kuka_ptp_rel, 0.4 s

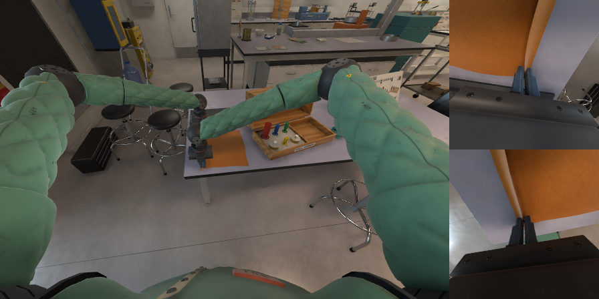R joints 95 14 -116 109 86 -65 90, 613 111 13, 0 0 -100, 9 -100 0, 5. L joints 95 29 -118 85 97 -65 -121, 867 136 13, 0 0 -100, -9 100 0, 6. Torso joints 610. Base. Head 0 46. Camera 144 2 620, 69 0 -72, 0 -100 0

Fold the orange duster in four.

R: PTP_REL {A1 0.76, A2 -0.83, A3 0.21, A4 -0.04, A5 0.72, A6 -1.32, A7 0.50}
R: GRIP(6.8)
L: PTP_REL {A1 0.48, A2 0.95, A3 0.41, A4 0.67, A5 0.61, A6 0.21, A7 -0.53}
L: GRIP(6.9)
